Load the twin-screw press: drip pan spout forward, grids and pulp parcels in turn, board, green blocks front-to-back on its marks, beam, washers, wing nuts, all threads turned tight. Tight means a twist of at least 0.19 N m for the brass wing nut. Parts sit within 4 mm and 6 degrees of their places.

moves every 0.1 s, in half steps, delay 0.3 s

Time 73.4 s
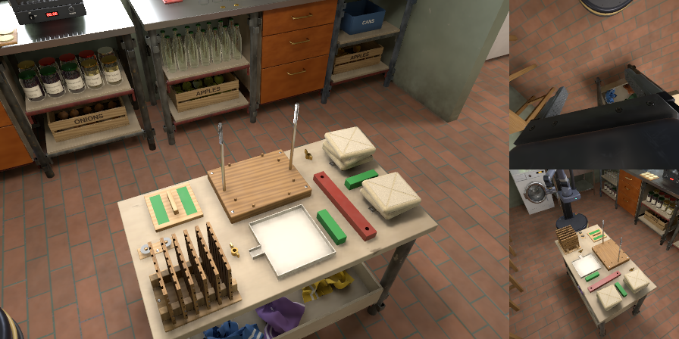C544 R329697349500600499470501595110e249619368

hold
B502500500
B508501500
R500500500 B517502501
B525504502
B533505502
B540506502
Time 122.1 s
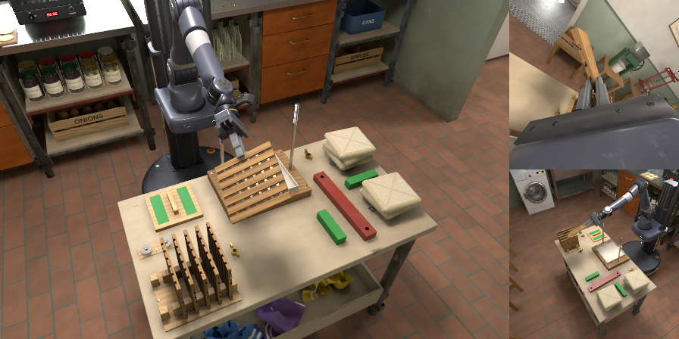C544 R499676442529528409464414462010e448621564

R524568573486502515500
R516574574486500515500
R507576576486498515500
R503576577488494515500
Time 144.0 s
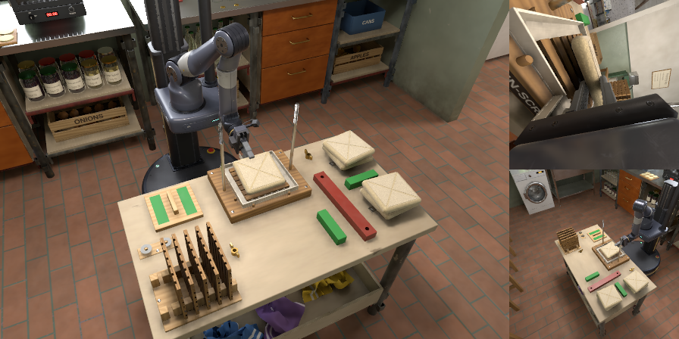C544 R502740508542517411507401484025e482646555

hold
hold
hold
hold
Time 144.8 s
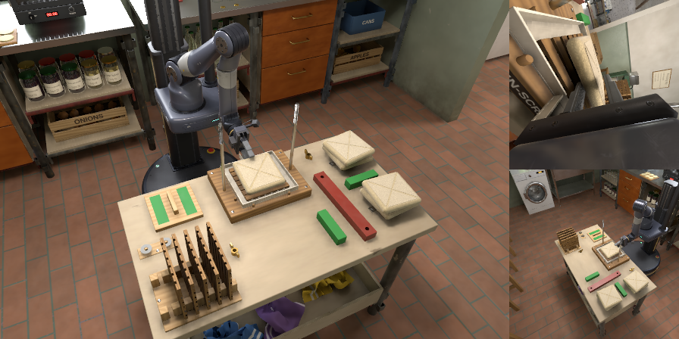C544 R502741508542518411507402483045e482646555

hold
R498498499506500502500
R501498498513498505500
R501500496522498510500
R499502496529500514500
R499502496533500517500
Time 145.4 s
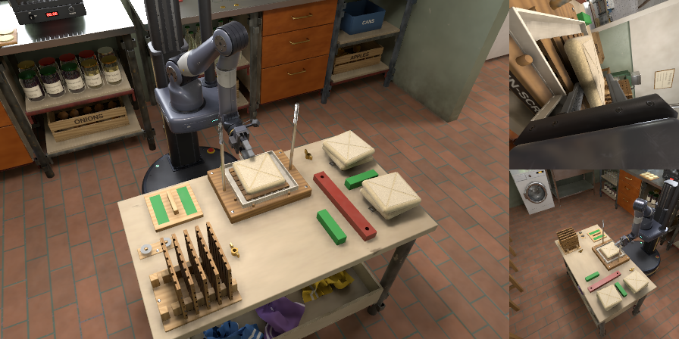C544 R502741507542523412509403479045e479642556

R499502496533500515500
R501502498533500515500
R501502498533500515500
R498502501529500514500
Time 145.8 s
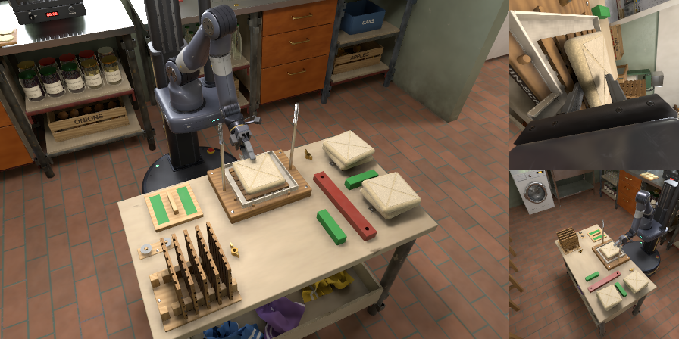C544 R502742506538548421520412457045e469630563

R496502507522500510500
R492502516513498505500
R488498522
R487492528502500501500
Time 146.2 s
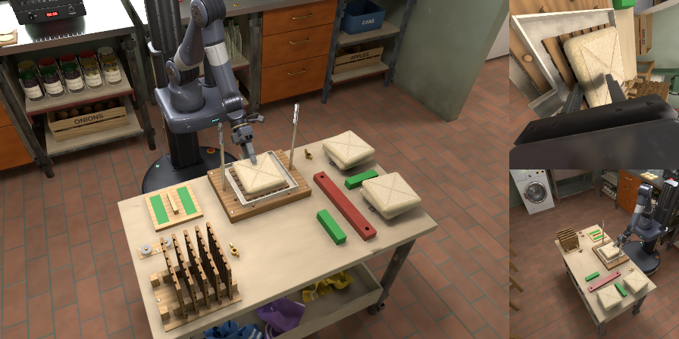C544 R502743507532567433529426439045e462624568

R487486528
R488484524
R489486518
R493490511
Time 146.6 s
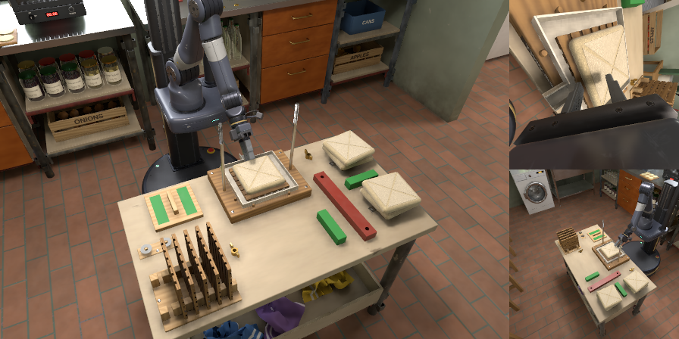C544 R499741512531569435530428437045e459621571

hold
hold
hold
hold
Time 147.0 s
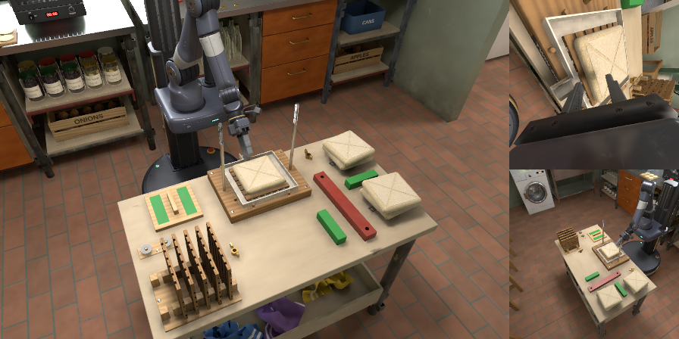C544 R498739514531569435530428437045e457620574

hold
hold
R500500500
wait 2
R498498499
R498498499500500500479
R494496500500502500500
R488492499502506499500
R475488491505512495500
R462486480510520492500
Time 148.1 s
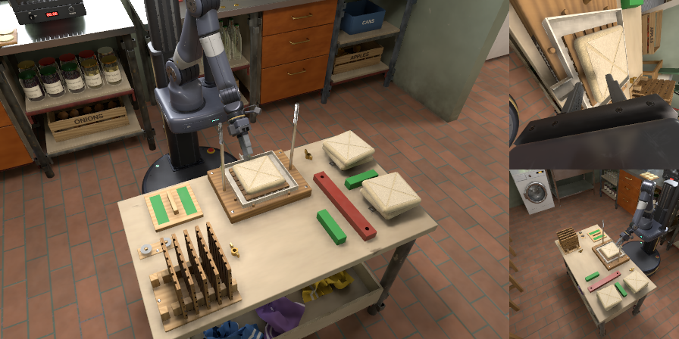C544 R498739514531569435530428437039e457619574

R445484465518528488500
R434484454523532481500
R431484447524532477500
R434486445523528475500
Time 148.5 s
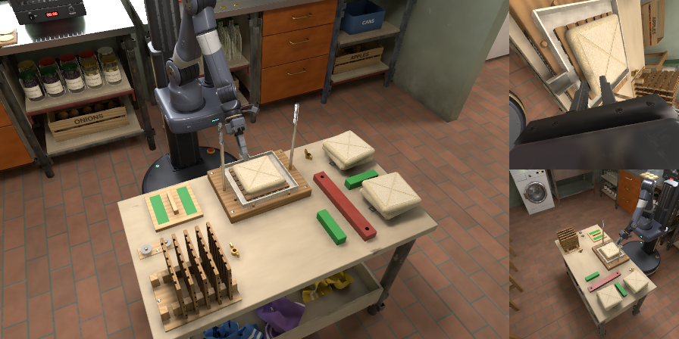C544 R492737511526572436519431430024e451617575

R433488439522526471500
R434490427519524466500
R441498410514524462500
R452508399510522463500
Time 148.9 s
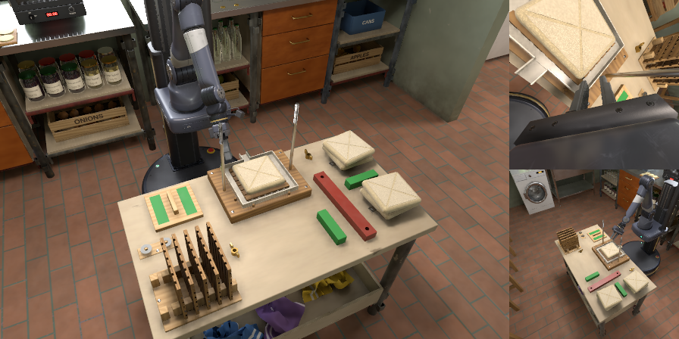C544 R477733499526579445490445417024e440616572

R464520393507522465500
R473532390503524466500
R480540387501526465500
R486542387497526464500
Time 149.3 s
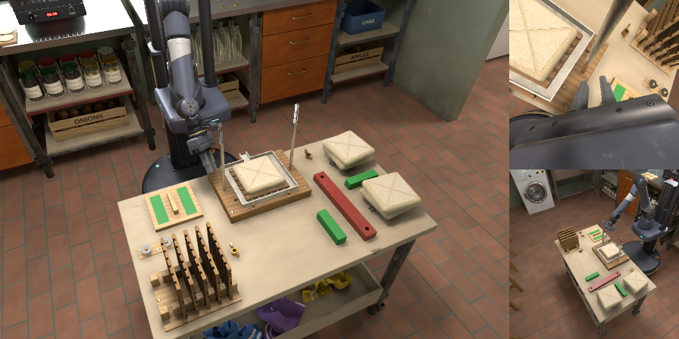C544 R465734479538576448462461416024e434623556

R486534387493528463500
R482524386492530461500
R475510390488530460500
R466498394482530458500
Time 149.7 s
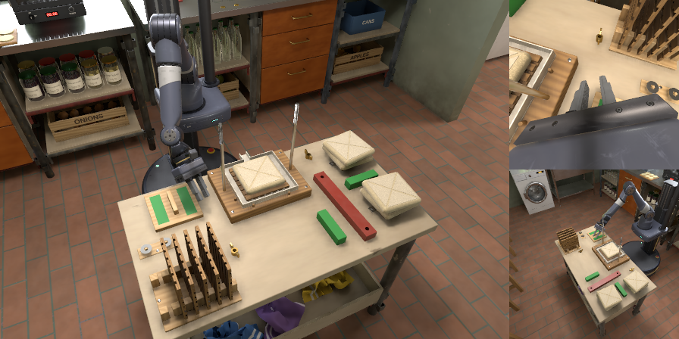C544 R461743454547564440438475425024e430639536

R455488402476526459500
R444482413471522459500
R436480428468520465500
R436480444468516471500
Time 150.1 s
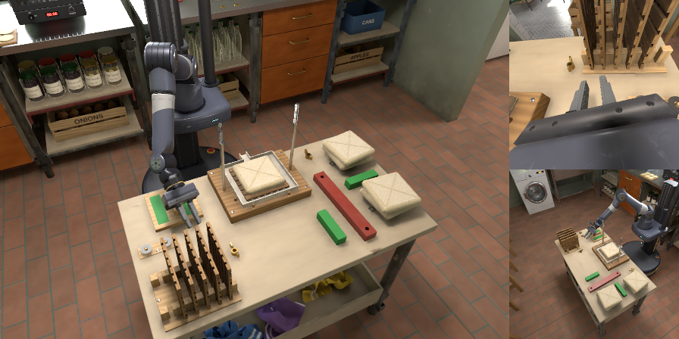C544 R453744427549538422417493445024e425655525

R445484459470512480500
R460490473476508488500
R477494484485504494500
R492496490
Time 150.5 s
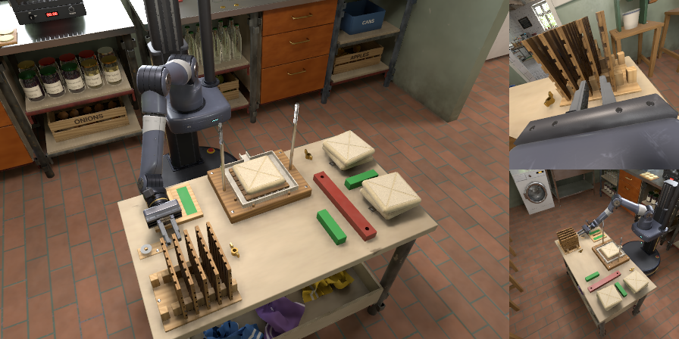C544 R440741414545511411411501455024e418669518

R502498494498500499500
hold
hold
hold
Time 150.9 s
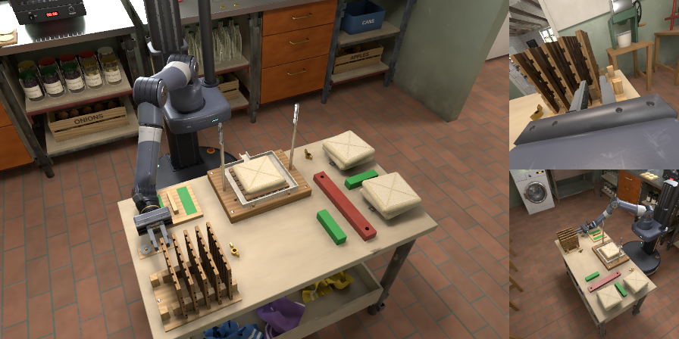C544 R436740410543501410410500457024e417674517

hold
hold
R501498504
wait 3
R503496497
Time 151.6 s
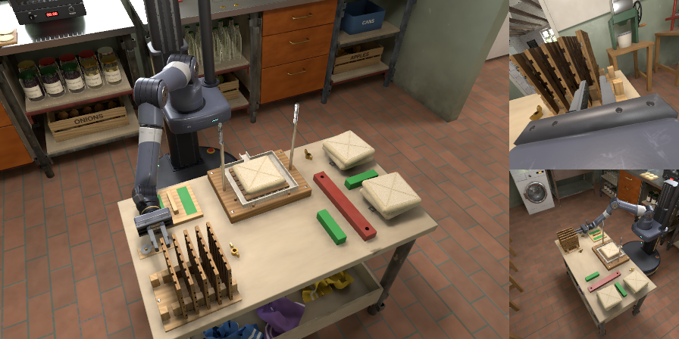C544 R437741410543501410410500457024e417674517

R504496493
R508498486
R512498476
R515498473
R515496475498500499500
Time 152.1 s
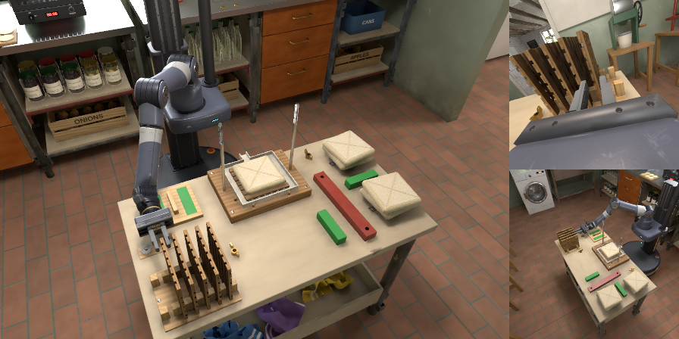C544 R437740409543501410410500457024e418675516

R510496484
R506496491
R503496497
hold
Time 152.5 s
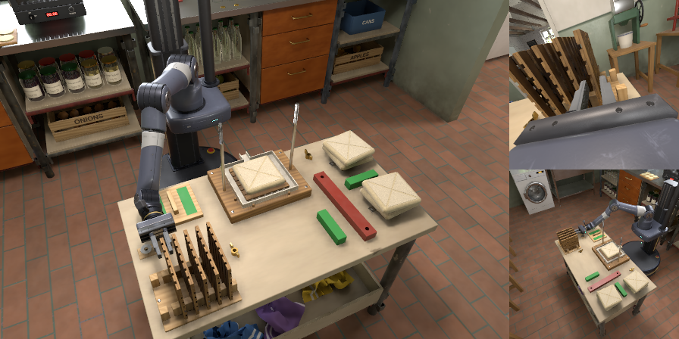C544 R441740403543500410410500457024e420679515

hold
hold
R499498502500500500477
hold
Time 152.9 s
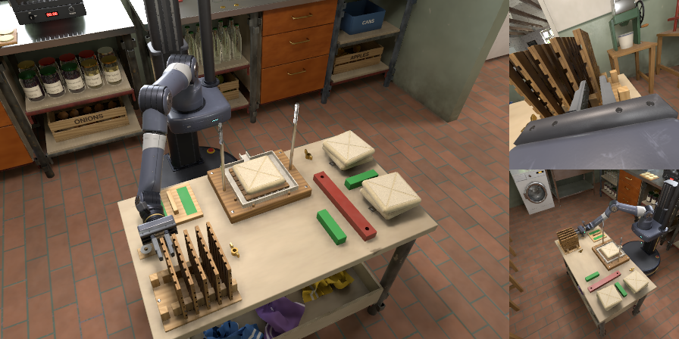C544 R441740402543500410410500457024e420680515

hold
hold
hold
hold
hold
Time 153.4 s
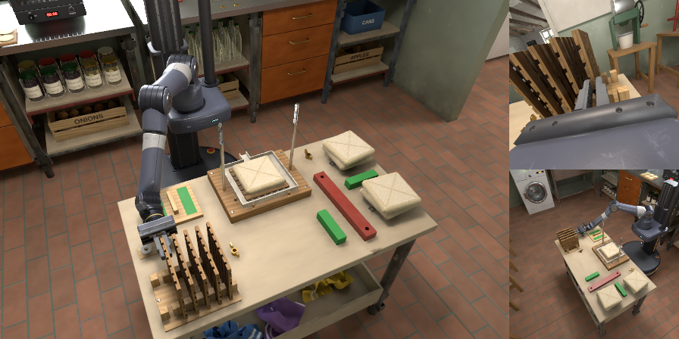C544 R441740402543500410410500457010e420680515

hold
R499492504
R498486506
R495472511
R491456518
R487440526500500500500
R486424531501502502500
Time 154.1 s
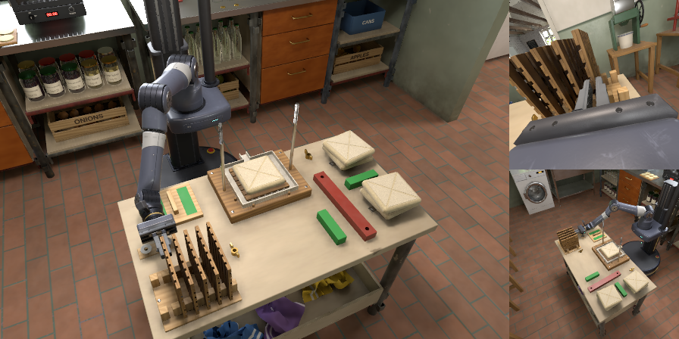C544 R440737403543501410410500457010e420676516

R488414530505502505500
R489408528508504508500
R492400529513508514500
R498398531514510516500
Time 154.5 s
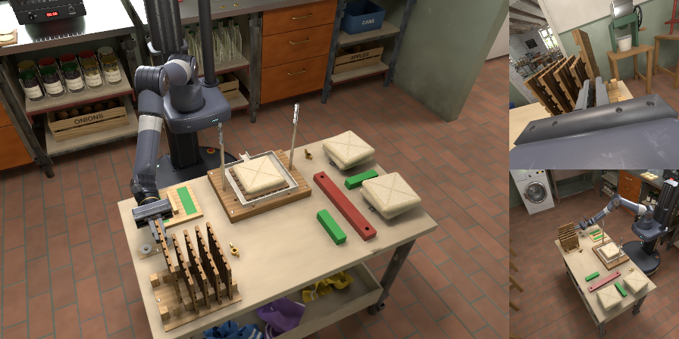C544 R438723409542504409409499458010e419660522

R507396535514512516500
R517400539514514516500
R525400548511514513500
R531404554510512511500
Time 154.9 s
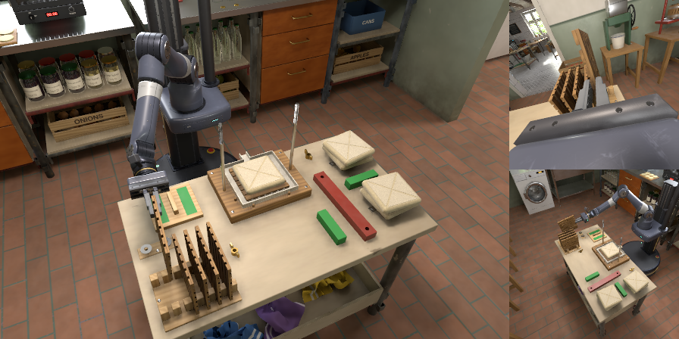C544 R437701416533519408407493465010e422638537

R538412560508512510500
R542420561506512510500
R538436553502510509500
R532452544500508506500
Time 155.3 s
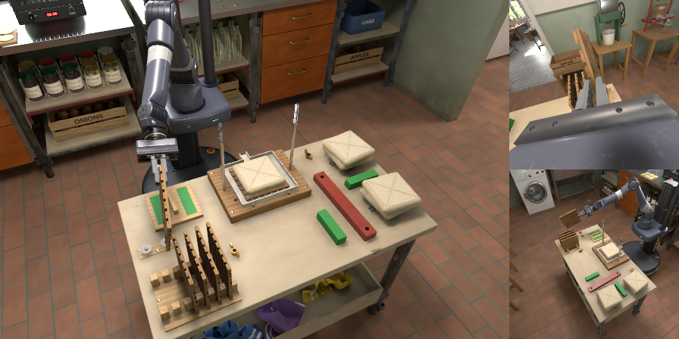C544 R444680427521530407404486474010e429622556

R532462537501506504500
R536458545500506508500
R546450560497508512500
R558446571492508514500
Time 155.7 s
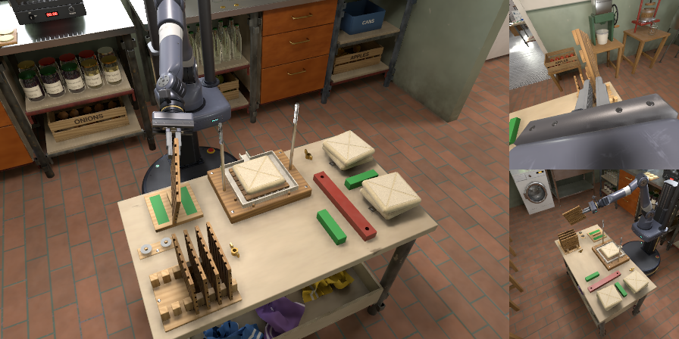C544 R452669438513533406404481480010e432616569

R565448575489508518500
R569456578488506522500
R571464576483504525500
R575470577479500525500
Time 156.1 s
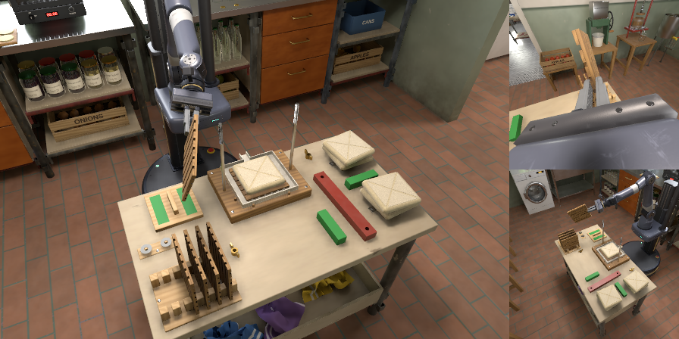C544 R464659452503529404406470488010e435612583

R579480578476496529500
R579496578475490533500
R577512578477486533500
R569530578478482536500
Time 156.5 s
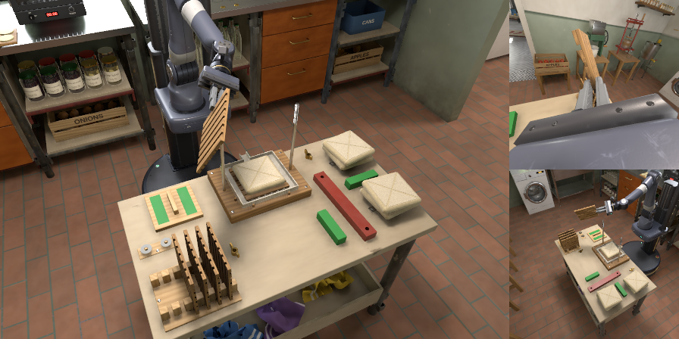C544 R480652470497515401413450495010e436611591

R559550575482480537500
R551568573486478538500
R538584568490478539500
R522596559494480540500
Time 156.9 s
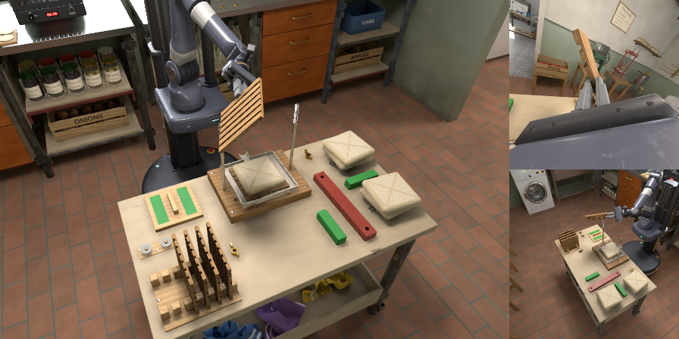C544 R496658487508498400430429495010e439611593

R511604554496482540500
R502610548496484540500
R495612542496488538500
R491612535495488536500
